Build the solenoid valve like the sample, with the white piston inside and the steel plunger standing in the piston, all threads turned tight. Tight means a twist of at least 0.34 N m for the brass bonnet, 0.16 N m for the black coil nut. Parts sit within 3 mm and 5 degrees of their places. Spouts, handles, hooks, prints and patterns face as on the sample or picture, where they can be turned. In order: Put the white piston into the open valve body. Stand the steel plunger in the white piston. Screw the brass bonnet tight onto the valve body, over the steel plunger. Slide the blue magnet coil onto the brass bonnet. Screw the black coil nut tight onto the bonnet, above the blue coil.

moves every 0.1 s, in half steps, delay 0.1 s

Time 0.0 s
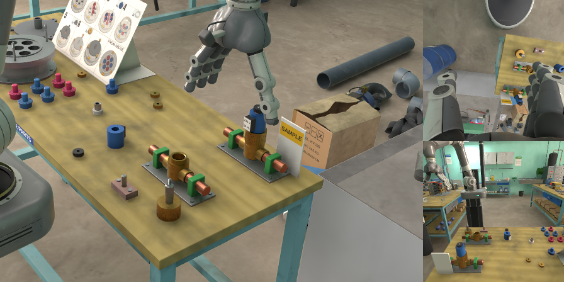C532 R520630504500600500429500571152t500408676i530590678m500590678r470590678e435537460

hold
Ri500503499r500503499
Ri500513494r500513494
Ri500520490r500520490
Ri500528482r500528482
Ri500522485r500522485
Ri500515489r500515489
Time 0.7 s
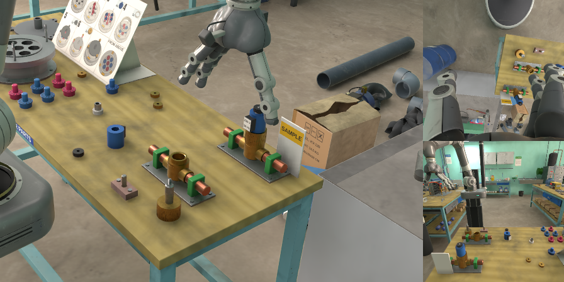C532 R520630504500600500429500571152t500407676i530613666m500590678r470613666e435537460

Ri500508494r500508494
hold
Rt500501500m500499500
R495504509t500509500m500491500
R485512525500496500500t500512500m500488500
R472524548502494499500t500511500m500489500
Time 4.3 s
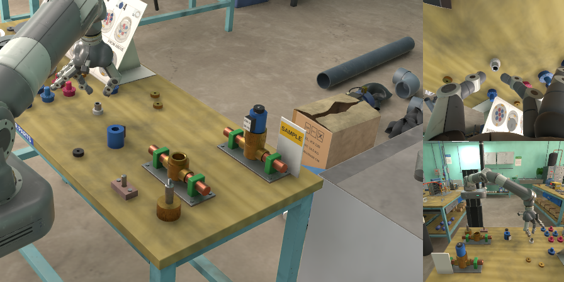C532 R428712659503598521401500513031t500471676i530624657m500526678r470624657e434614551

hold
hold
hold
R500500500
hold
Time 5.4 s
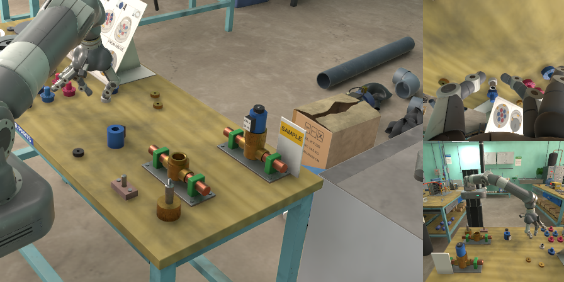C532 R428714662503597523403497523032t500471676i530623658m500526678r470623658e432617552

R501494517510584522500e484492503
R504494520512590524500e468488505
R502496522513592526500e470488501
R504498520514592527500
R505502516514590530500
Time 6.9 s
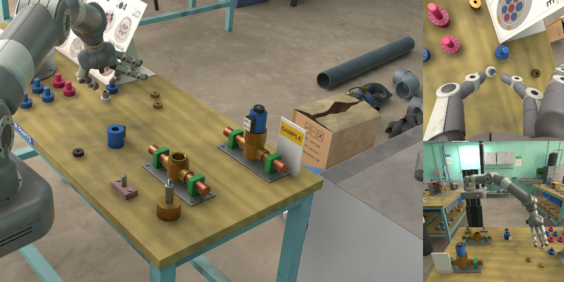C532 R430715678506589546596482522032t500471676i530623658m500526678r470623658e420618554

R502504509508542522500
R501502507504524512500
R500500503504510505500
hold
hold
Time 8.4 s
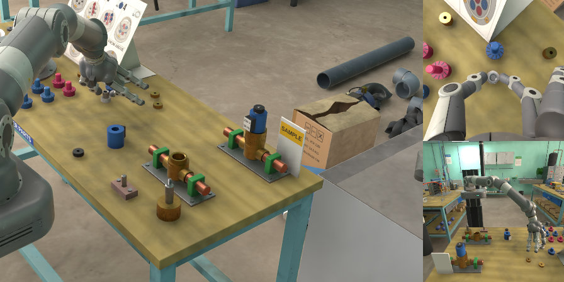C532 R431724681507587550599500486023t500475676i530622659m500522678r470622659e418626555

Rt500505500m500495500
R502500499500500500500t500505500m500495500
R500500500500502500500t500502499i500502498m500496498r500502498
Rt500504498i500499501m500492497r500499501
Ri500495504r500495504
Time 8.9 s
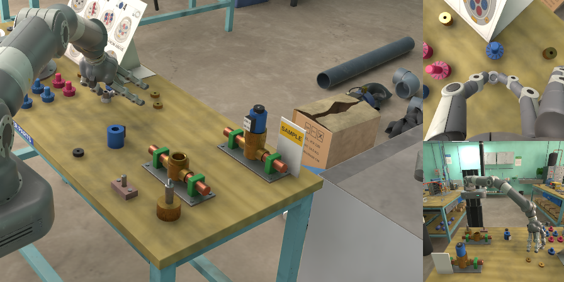C532 R431724681507587550599500486017t500479676i530622660m500519678r470622660e418626555

Rt500506498i500493506m500491497r500493506
R502498499i500493506r500493506
R499490498i500493505r500493505
R500476497
R507456489500498500500
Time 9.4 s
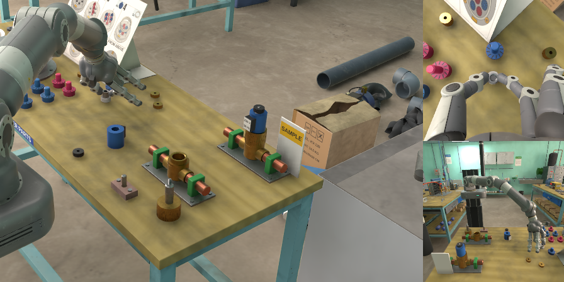C532 R431723680507587549599500486016t500479676i530611668m500518678r470611668e418626555

R517444476500494500500
R529448456500490500500
R538458436498488501500
R548466420498484501500
R556472408500480500500
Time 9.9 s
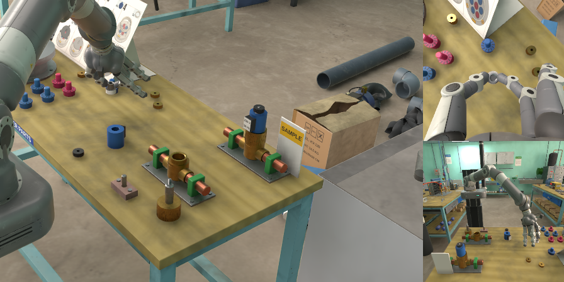C532 R438710669503586550600500493016t500479676i530606672m500518678r470606672e425603551

R563480397498478501500e600420436
R565482393498478501500e610436429
R565482393498478501500e610448423
R565484393498478501500
R566484395498478501500
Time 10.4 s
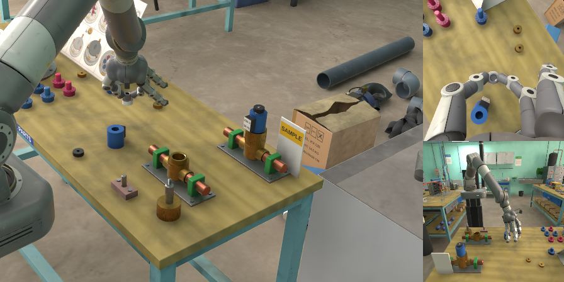C532 R455704641494586550599499513016t500479676i530606672m500518678r470606672e450582533

R568484393498478501500
R568484393498478501500
R568484393497476503500
R568484396498476504500
R569484395500478503500
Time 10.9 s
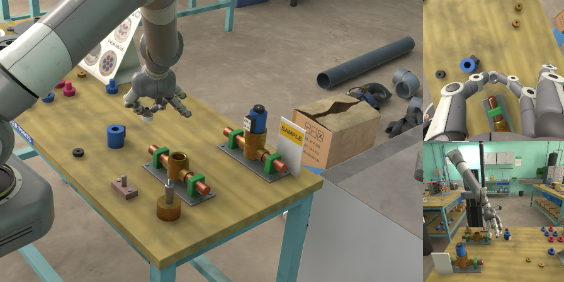C532 R473700612484587547594499534016t500479676i530606672m500518678r470606672e474575508

R566484397498480501500
R559484408498480501500
R548490425498484501500e536512424
R535494448500490503500e526512446
R522496470500494503500e513508471
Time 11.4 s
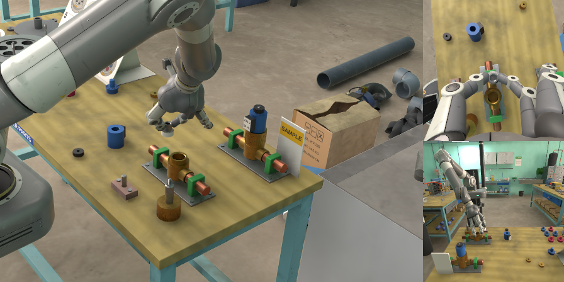C532 R487696587476587544587499549016t500479676i530606672m500518678r470606672e488575482

Re505504491
R502500499
hold
hold
hold
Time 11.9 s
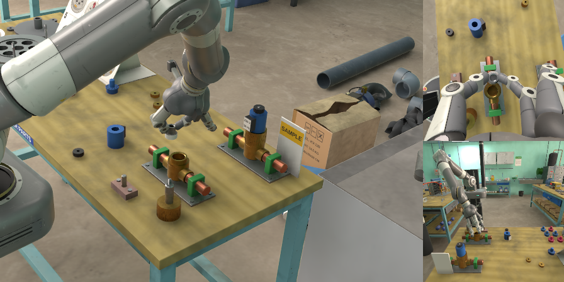C532 R489696585474586543586500551016t500479676i530606672m500518678r470606672e490576478

hold
R511510486
R520520471
R525524461
R524524463
R515522475
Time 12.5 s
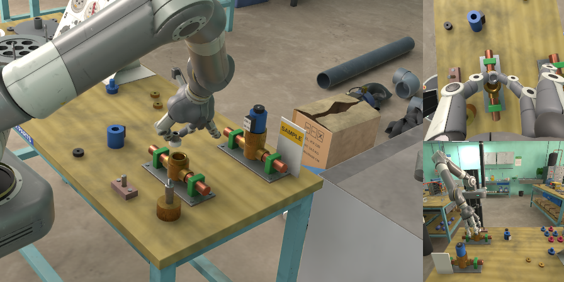C532 R493699579474586543586500551016t500479676i530606672m500518678r470606672e492578475

R507518487
R502518496
R500518500
R500518500
R500518500
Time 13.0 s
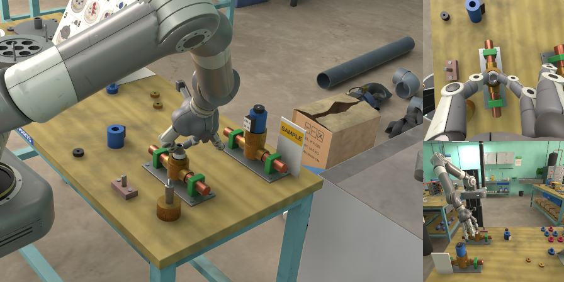C532 R495705576474586543586500551016t500479676i530606672m500518678r470606672e494581473

R500518500
R500516500
hold
hold
hold
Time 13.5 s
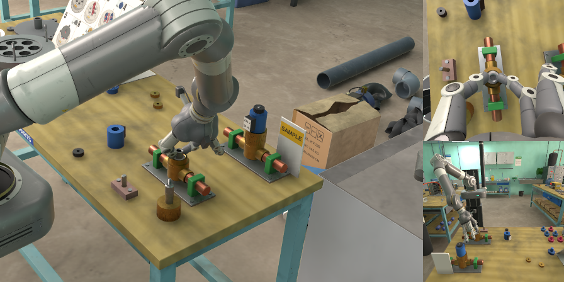C532 R495708576474586543586500551015t500479676i530606672m500517678r470606672e495583474

R502504499500498500500t500504499i500504497m500494499r500504497
Rt500501500i500502499m500498500r500502499
Rt500499500i500501500m500501500r500501500
R500502500t500498500m500503500
R500492500t500497499m500504500
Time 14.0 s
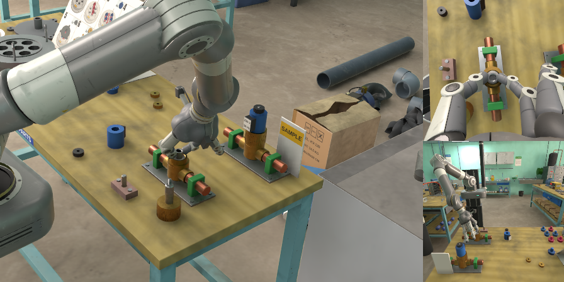C532 R495709576474586543586500552017t500477676i530606672m500517678r470606672e495584474

R499478498497500500500t500501499i500499500m500501500r500499500
R486468496493488495500t500499499i500501499m500502500r500501499
R470470491488474492500i500510493m500502500r500510493
R451482483484456487500t500499500i500515490r500515490
R437494479479444481500i500515489r500515489e465468549
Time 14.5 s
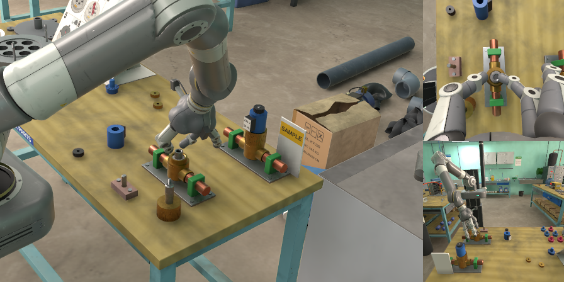C532 R492703574473589537580500559021t500476675i530607670m500520678r470607670e491578476

R429502476478438476500i500510492r500510492
R426508475481434474500i500506495r500506495
R425512474484434471500i500504497m500501500r500504497
R425514474488436469500
R431518476492440471500i500501499r500501499
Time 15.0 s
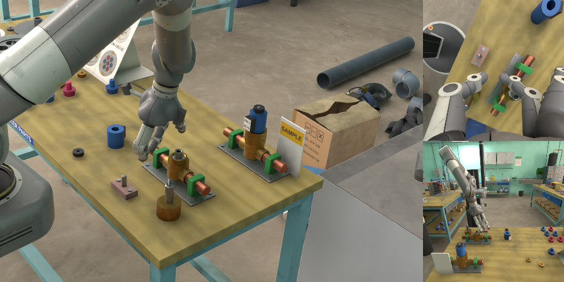C532 R473704567482598507534499594023t500475675i530624658m500522678r470624658e479568490

R442522480495446475500
R465524485499460486500i500502498r500502498
R484522493499476493500
R495514497
R497504500500498500500
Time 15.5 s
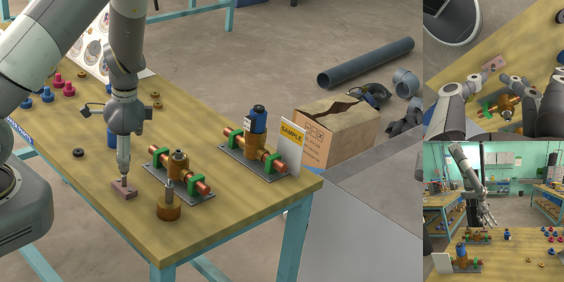C532 R461710562500600500491500600024t500475675i530623659m500523678r470623659e467563501

R500500500500500500500
hold
R500500500
hold
hold
hold
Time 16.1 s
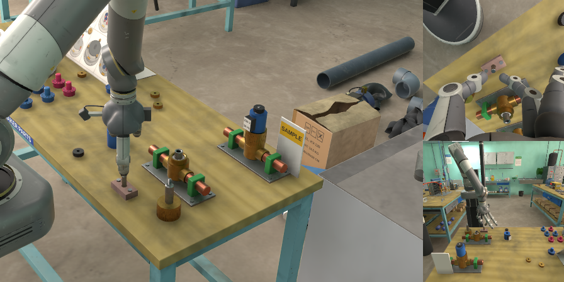C532 R461711562500600500490500600024t500475675i530623659m500523678r470623659e467564502

R500516500
R500530500
R500536500
R502534499t500503500i500502498m500497500r500502498e511524517
R500528500t500504500m500496500
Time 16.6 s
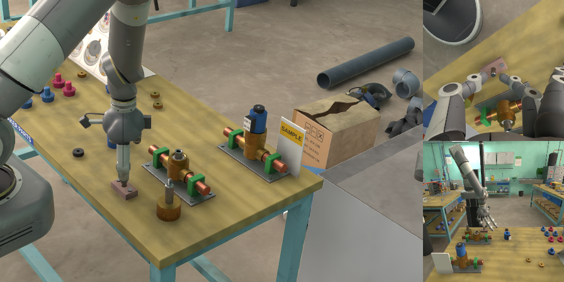C532 R461717562500600500490500600024t500475675i530623659m500523678r470623659e468567505

R500522500
R500512500t500504500m500496500
Rt500504500m500496500
Rt500504500m500496500
Rt500504500m500496500
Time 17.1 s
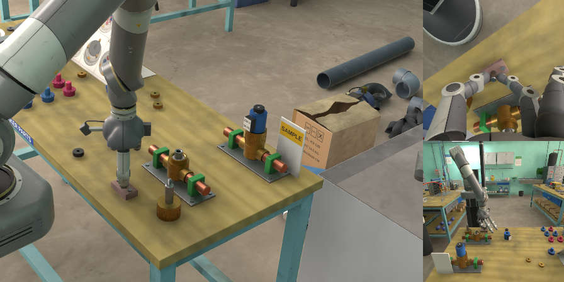C532 R461721562500600500490500600013t500481675i530622660m500517678r470622660e470570507

Rt500504500m500496500
Rt500499500m500500501
Rt500502499i500502498m500496498r500502498
Rt500503499i500497502m500493497r500497502
Ri500494505r500494505
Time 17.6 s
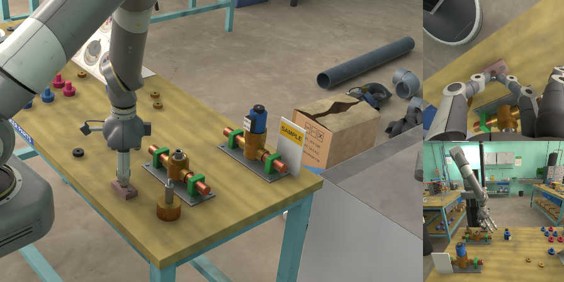C532 R461721562500600500490500600009t500482676i530621660m500515678r470621660e470570507

R500490500t500505499i500494505m500493498r500494505
R500480500i500496503r500496503
R500476500i500497502r500497502
R503472500
R513460507500496500500t500504498i500498502m500493497r500498502
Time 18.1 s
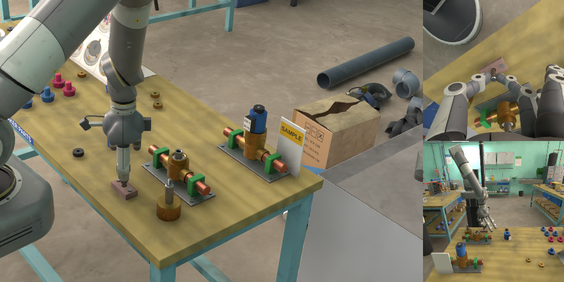C532 R461717562500600500490500600008t500483676i530612667m500514678r470612667e469568505

R529448513500492500500i500497502r500497502
R555442523500488500500
R578440532500484500500i500499500r500499500
R590444538498480501500
R591450539498480501500
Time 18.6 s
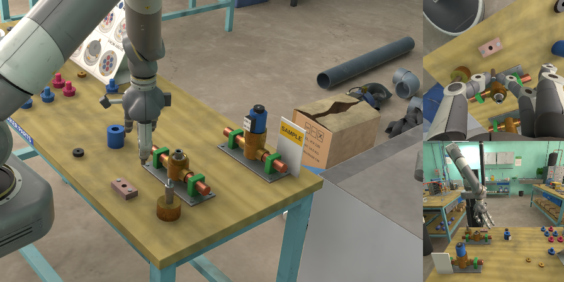C532 R475702568500600500479500598008t500483675i530605672m500514678r470605672e471564497

R584456537500482500500e528522490
R572464532502484499500
R552474522500488500500
R533484515499492498500
R515492509
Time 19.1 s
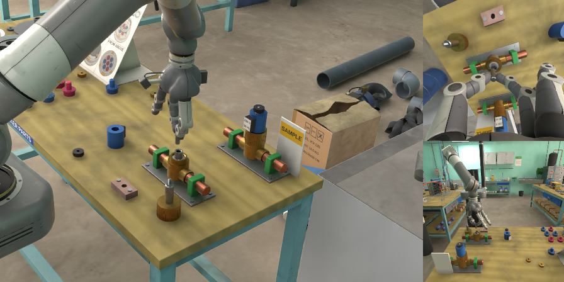C532 R494692576499600500465500594008t500483675i530604673m500514678r470604673e477569495

hold
hold
hold
hold
R496516498
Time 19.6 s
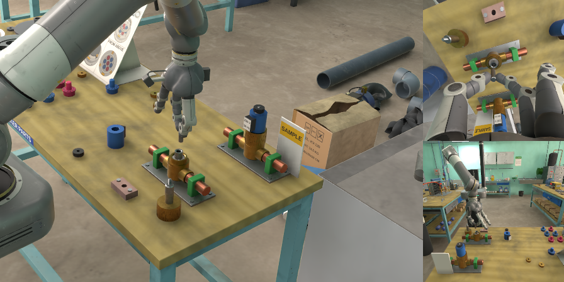C532 R495691577500600500464500593008t500483675i530604673m500514678r470604673e477570495

R493530498
R494530499
R497522500
R499518498
R502518499
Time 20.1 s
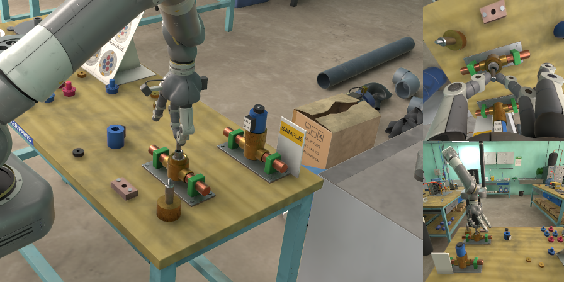C532 R494698577500600499464501593008t500483675i530604673m500514678r470604673e478572497

R502518499
R500516500
hold
R500502500
hold
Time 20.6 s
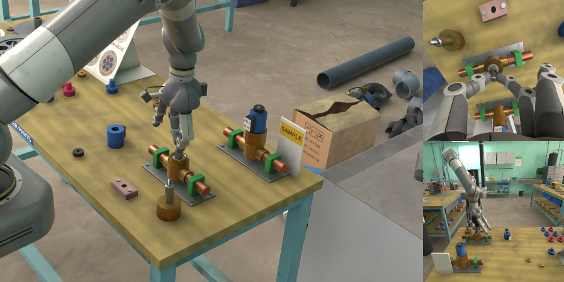C532 R494701577500600500464501593008t500483675i530604673m500514678r470604673e479574499

hold
Rt500502499i500503498m500497499r500504498
Rt500499500i500501500m500499500r500501500
R500500500500498500500t500498500m500501500
R500498500t500499500
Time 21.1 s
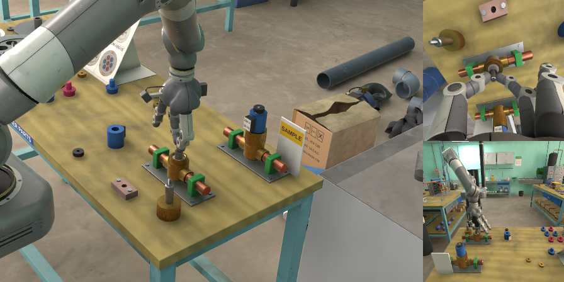C532 R494701577500600500464500593009t500482676i530604673m500515678r470606672e480574498

R500486500t500499500m500502500
R500472497t500497500m500504500r500502499
R498464488500492500500t500489500i500510493m500512500r500509494
R498464476500476500500t500480500i500513491m500520500r500515489
R495478450501446502500t500474500i500515488m500526500r500511492e507478448
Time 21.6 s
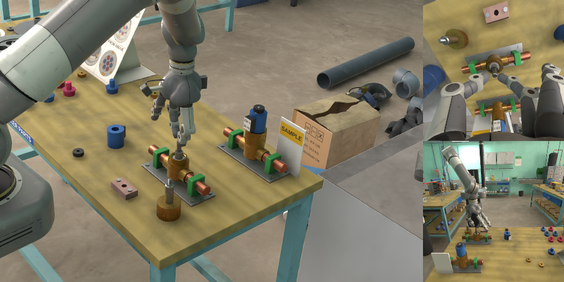C532 R494695575501600500459500591022t500476676i530609670m500522678r470608670e478571496

R494496423500418500500t500479500i500510492e516480431
R493510405500402500500i500505495m500512500r500505496
R491514404498398501500i500505496r500505496
R489516411498402501500m500502500r500505496
R491516422498414501500i500505496r500505496
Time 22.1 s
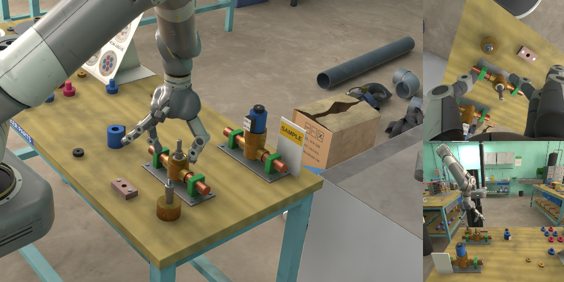C532 R492696553500600500405500531068t500453676i530619662m500545678r470616665e481565478

R495512440500436500500i500505495r500505496
R497508461500460500500r500505496
R499504483498480501500r500505495
R499502496i500503497r500504496
Ri500503497r500504496
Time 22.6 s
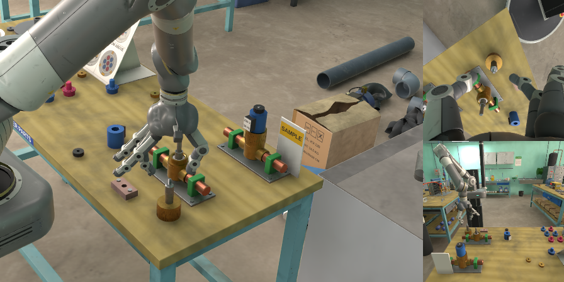C532 R491698541500600500401500487069t500453676i530620661m500545678r470621660e482563467

R500500500500500500500i500503497
hold
Ri500503497
Ri500503497
Ri500506494
hold
R500514500
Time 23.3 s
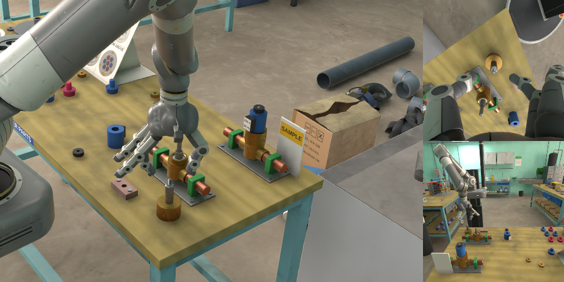C532 R491698541500600500401500487069t500453676i530617663m500545678r470621661e482564467

R498530501e516520510
R498550501e522530518
R500564500e526536525
R498566501e526538528
R498562501e523536528
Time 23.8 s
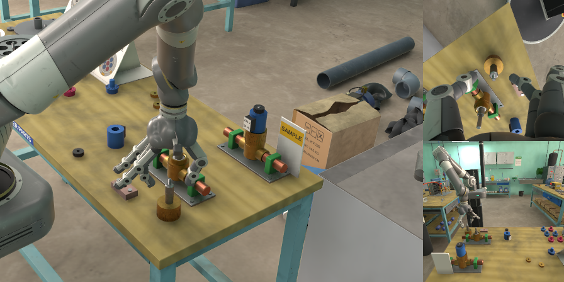C532 R490709541499600500401499487069t500453676i530619662m500545678r470621661e486570471

R500552500e519530523
R500540500t500503500m500497500r500504496e514524517
R500528500t500505500m500495500e509518514
R499522498e506514511
R500512500t500505500m500495500e504508505
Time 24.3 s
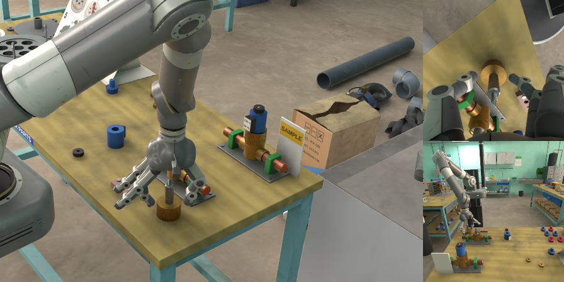C532 R490722542499600500401499487066t500454676i530619662m500543678r470620661e491578477

Rt500505500m500495500
Rt500505500m500495500
Rt500505500m500495500
Rt500501500m500500499
Rt500506499i500505496m500490498r500503497
Rt500512497i500501499m500480495r500499500
